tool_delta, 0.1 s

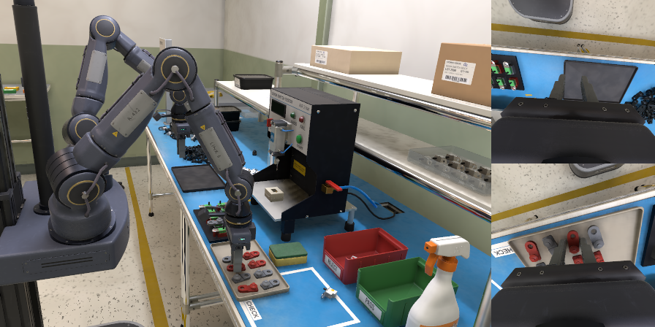R 2 600 889, 0 100 0, -19 0 98, 28. L -220 469 1396, 0 100 0, -34 0 94, 30. Base. Camera 622, 2 34 94, 100 -5 0

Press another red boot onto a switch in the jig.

R500500505500500500472 L500500500 B500500500
